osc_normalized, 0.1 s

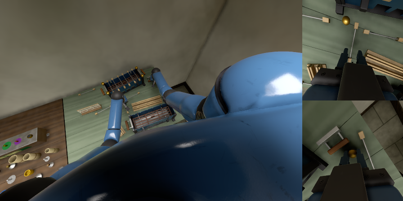R 636 -329 26, 23 -12 -97, -48 -88 -1, 26. L 507 47 76, 17 2 -99, 13 -99 0, 30. Base. Camera 87 -26 890, 39 -18 -90, -42 -91 0

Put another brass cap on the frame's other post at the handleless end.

[-0.038, 0.004, 0.126, 0.000, 0.001, -0.028, 1.00, 0.000, 0.000, 0.000, 0.000, 0.000, 0.000, 0.36, 0.000, 0.000, 0.000]
